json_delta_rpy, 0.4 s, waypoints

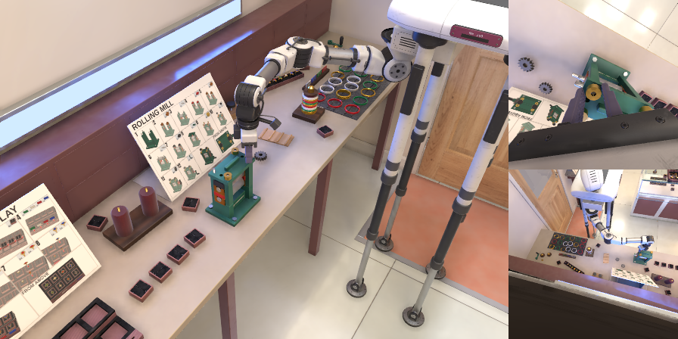R 460 591 199, 0 0 -100, -62 78 0, 30. Base. Camera -190 1481 1110, 43 -61 -66, -82 -58 0

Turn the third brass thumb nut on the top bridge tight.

{"arm": {"position": {"x": 0.2, "y": 0.1, "z": 0.3}, "rotation": {"roll": 0.1, "pitch": 0.0, "yaw": 31.2}, "grip": 0.15}, "base": {"forward": -0.1, "left": 0.1, "turn_left": 0.0}}
